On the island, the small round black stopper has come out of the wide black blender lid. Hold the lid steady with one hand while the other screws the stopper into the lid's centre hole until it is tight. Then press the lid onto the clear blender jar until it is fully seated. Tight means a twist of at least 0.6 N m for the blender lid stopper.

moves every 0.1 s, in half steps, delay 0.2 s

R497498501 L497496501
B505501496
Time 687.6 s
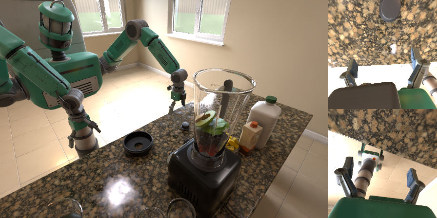C533 R411633391500600500436500423116e358511387 L523633456500600500436500423116e465526491

B518504485
R499498497 B533507471
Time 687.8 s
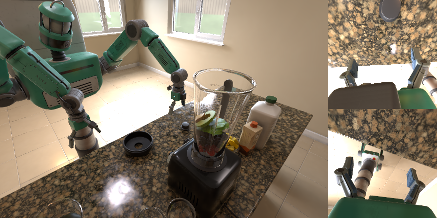C533 R411633391500600500436500423116e358511387 L523633456500600500436500423116e465526491

B545509461
B549509458
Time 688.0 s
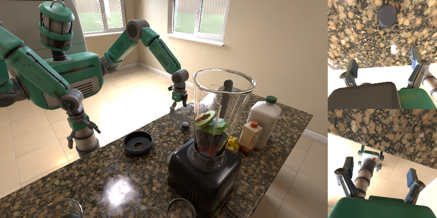C533 R411632388500600500434500425116e359512385 L526632450500600500434500425116e468526488

B545508462
B533506472
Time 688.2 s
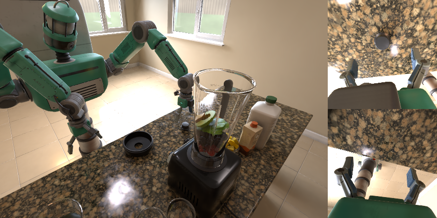C533 R416633379500600500429500429116e362512381 L534633434500600500429500429116e477526477

B516503486
hold
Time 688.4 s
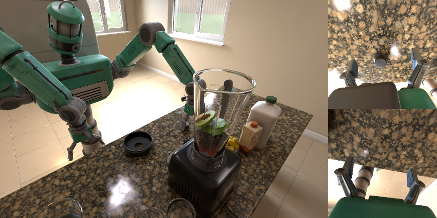C533 R420633371499600500426500433116e365512376 L540634420499600501426500433116e485526465

hold
hold
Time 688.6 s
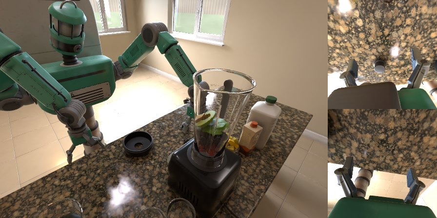C533 R420633369499600500425500434116e366511373 L541634416499600501425500434116e489526460

hold
hold
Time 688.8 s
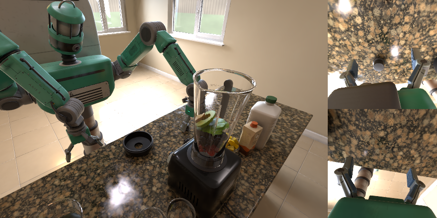C533 R419632370500600500425500434116e366511373 L540632417500600500425500434116e488526460

hold
hold
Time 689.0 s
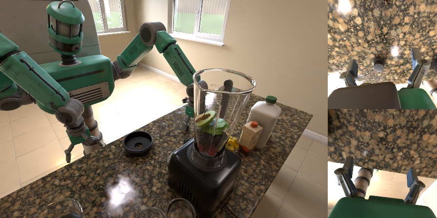C533 R419633369500600500425500434116e366511373 L540633416500600500425500434116e488526460

hold
hold
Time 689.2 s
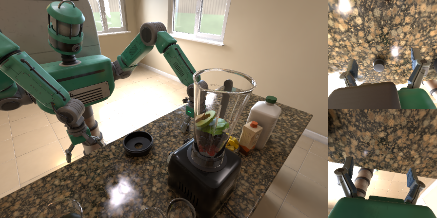C533 R419633370500600500425500434116e366512374 L541633417500600500425500434116e489526460

R504494505497496493500 L496496502
R509490508496490488500 L494496506
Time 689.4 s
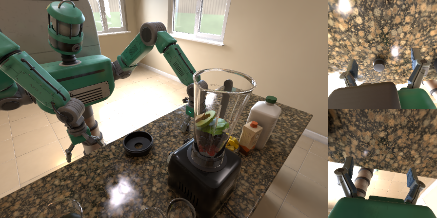C533 R419633370500600500425500434116e367511374 L541633417500600500425500434116e489526460

R506490509e507492526 L495496508
Re517492541
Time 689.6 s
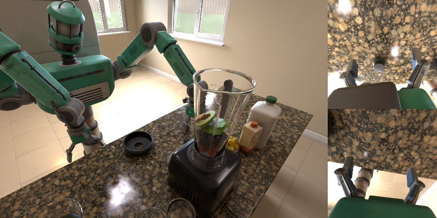C533 R420632370503600499426501433116e366511374 L540633417500600500425500434116e489526461

Re524494548
Re523498545
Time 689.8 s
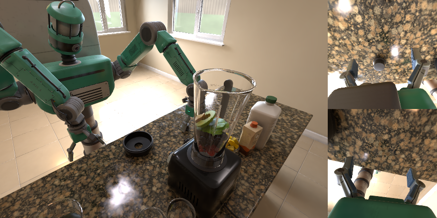C533 R421632371505600498428502431116e366510377 L540633418500600500425500434116e489526461

Re522500544
Re522502544
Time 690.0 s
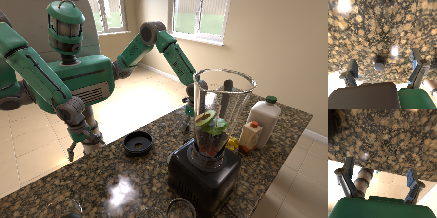C533 R421632371505600498428502431116e368509382 L540633418500600500425500434116e489526461

Re523502545
R502494501499496494464e515500536 L496496502500500500460
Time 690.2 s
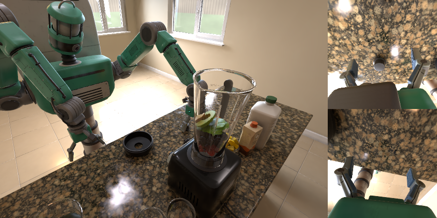C533 R421632371505600498428502431116e370509388 L540633418500600500425500434116e489526461

R512488510493488484500 L493496507500500500460
R523482517490482478500 L491496514500500500460
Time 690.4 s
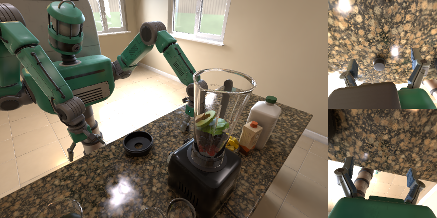C533 R421632371505600498428502431116e372508393 L540633418500600500425500434116e489526461

R527480521490478475500 L490494515
R528480520489478472500 L492496516500500500460
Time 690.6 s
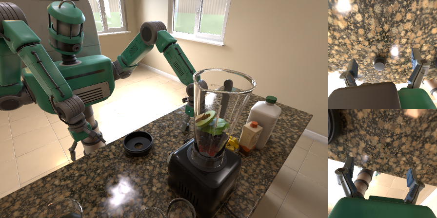C533 R423630372512599496432505427107e372508396 L540633419499600500425500434116e488525461

R528480520489478472500 L493498515500500500472
R529482521489478472500 L493498515
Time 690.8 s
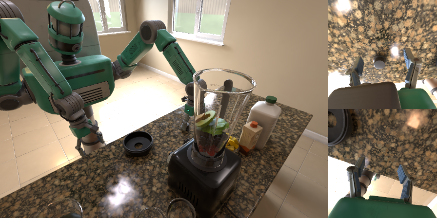C533 R427629374521597493439508421080e370506396 L539633421499600500425500434080e488524462

R530484524489476472500 L490496515
R528488523491478473500 L492496516
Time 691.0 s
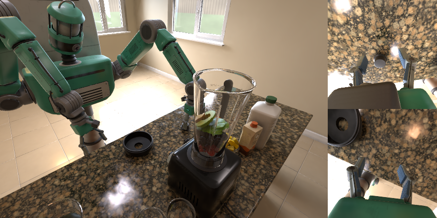C533 R430627376532595492446511416080e367505396 L539633422499600500425500434073e488524463

R529490521491478473500 L492496516
R531492522489478472500 L492498516
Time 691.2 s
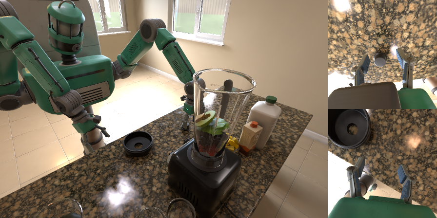C533 R433625379542591491455512412080e366505395 L538633424499600500425500434066e488523464

R530494524490478470500 L492496516
R530496524489478472500 L492496516
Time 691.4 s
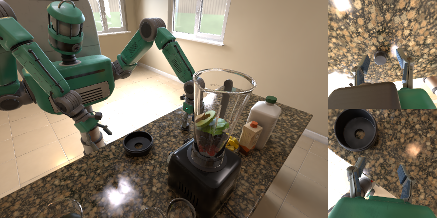C533 R437625381551586492463513408080e366505393 L538633425499600500425500434066e488522465

R530498524489478472500 L490496515
R530502524489478472500 L490496515
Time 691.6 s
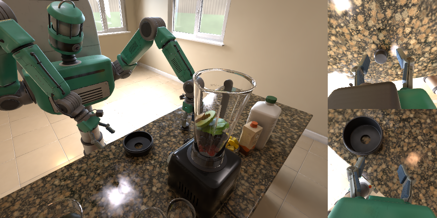C533 R440625383560580493472513405080e367506391 L537633427499600500425499434066e488521466

R528506523491476473500 L492498516
R528506523491478473500 L493496515
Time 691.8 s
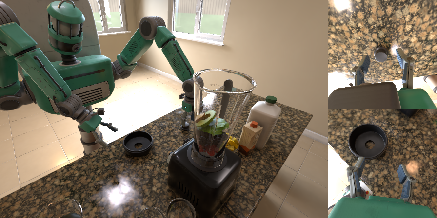C533 R444625386568573495481511403080e370507389 L536633429499600500425500434066e487521467

R529508521489478472500 L493496515501500498500
R527508521489478472500 L492496516
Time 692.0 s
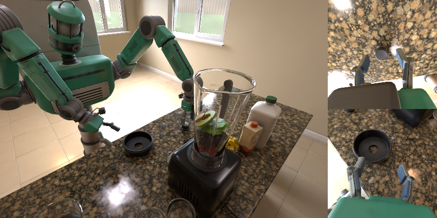C533 R447626388575567499490509401080e373510386 L536633430499600500425500434066e487520468

R524508522491478473500e535548451 L490496515
R521508520493482477500e526548443 L493496512
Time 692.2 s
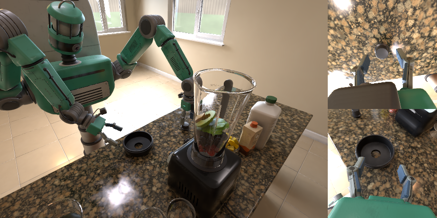C533 R451627390581559502499506400080e377514384 L535633432500600500425500434066e487519469

R518508516495490485500e521540454 L495496508
R516506512498494492500e515530472 L494496506
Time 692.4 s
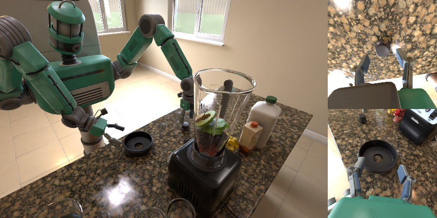C533 R453628393585552507507502400080e381518380 L535633433500600500425500434066e486518469

R511502509e507520478 L495496504
Re501514479
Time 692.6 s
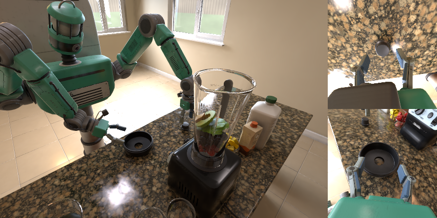C533 R455629394587548509510501400080e383522376 L535633434500600500425500434066e486518470

R497498501498500499500 L497496501
hold
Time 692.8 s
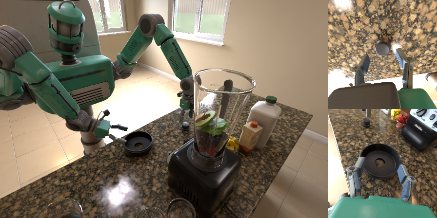C533 R457630395588547510511500401080e384524374 L535633434500600500425500434066e486518470

hold
hold
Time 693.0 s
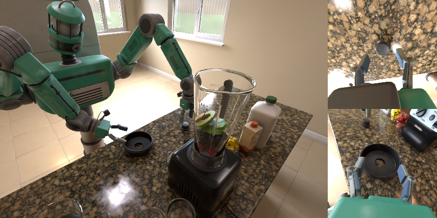C533 R457630395588547509511500401080e384525372 L535633434500600500425500434066e486518470

R497496501
hold
R494494501 L494494501
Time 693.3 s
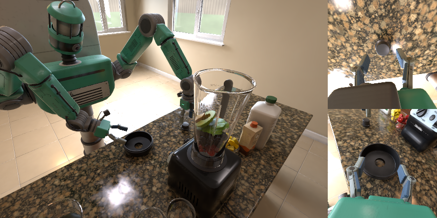C533 R457630395588547509511500401080e384525373 L535633434500600500425500434066e486518470

R494494501 L493492500
hold
hold
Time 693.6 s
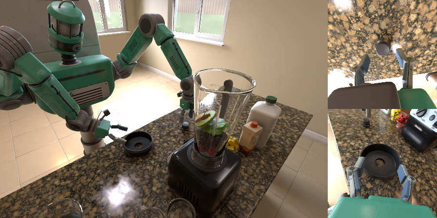C533 R456629395588547509511500401080e384525373 L534633434500600500425500434066e486518470

hold
R500504500 L498510499
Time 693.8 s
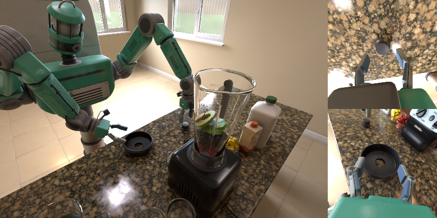C533 R456629395588547509511500401080e384524373 L534633434500600500425500434066e486517470

R502514501 L498524499
R504526500 L498540499498500499500
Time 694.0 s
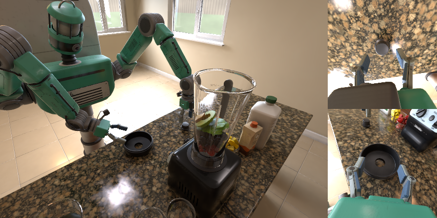C533 R456629395588547509511500401080e384524373 L534633434500600500425500434066e486517470

R506530501 L498548499
R503526502502500501500e517534480 L498542499
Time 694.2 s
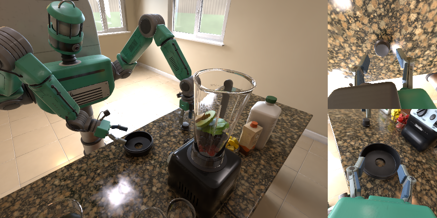C533 R457631395588547509511500401080e385526373 L534635434500600500425500434066e487519469

R502518501e509528475 L497528498
Re502518482 L497512498
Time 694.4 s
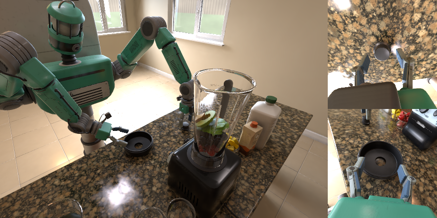C533 R458634395588547509511500401080e388529372 L534641434500600500425500434066e489522468

R497504501500500500500
hold
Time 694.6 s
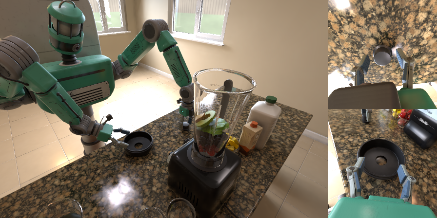C533 R458636395588547509510500401080e388531370 L534645434500600500425500434066e491524466

L497494501500502500460
L497496501500502500460
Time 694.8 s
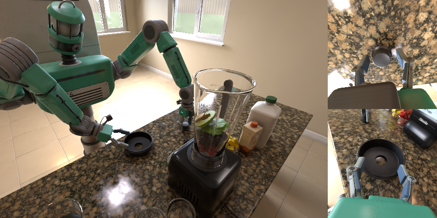C533 R458637395588547509510500401080e388532369 L534645434500600500425500434066e491524466

L497496501500500500460
hold
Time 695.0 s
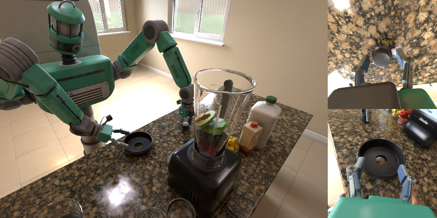C533 R458637395588547509510500401080e388532369 L534645434500600500424500435066e491524466

hold
L497496501500500500460
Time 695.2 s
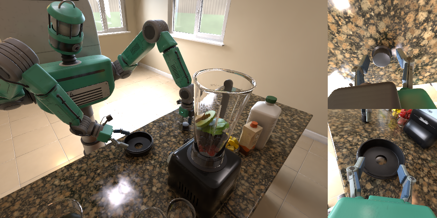C533 R458637395588547509510500401080e389532369 L534645434500600500424500435065e491524466

L497496501500500500490
L497496501500500500490
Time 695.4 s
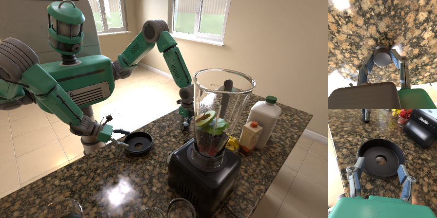C533 R458637395588547509510500401080e389532369 L534645434500600500424500435040e491524466

L497496501500500500490
hold
hold
